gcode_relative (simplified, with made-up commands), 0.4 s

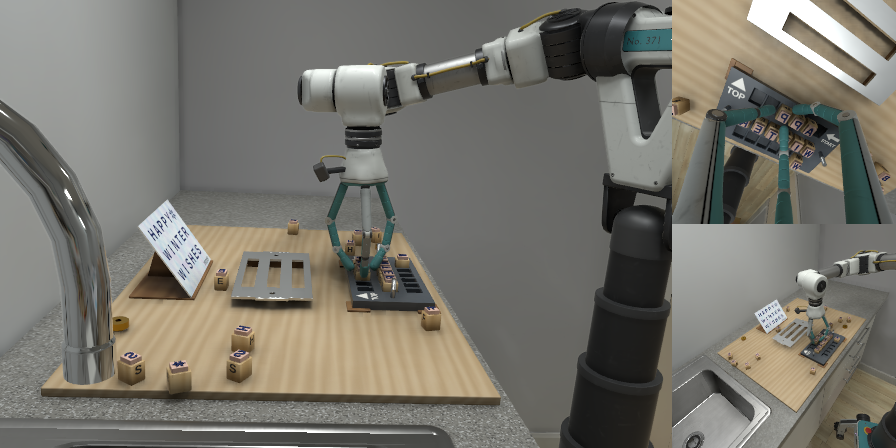R 452 -195 50, -6 2 -100, -40 -92 1, 31, tips 0 -22 199, 19 11 199, -19 11 199. Base. Camera 935 611 360, -45 -86 -25, -89 46 5

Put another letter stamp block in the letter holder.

G91 G1 X-3.4 Y-9.1 Z17.9 A-0.2 B0.0 C-2.1 S37.3
M100 (thumb) 0.0 -1.0 0.0
M100 (index) 1.5 0.9 0.0
M100 (middle) -1.0 0.9 0.0
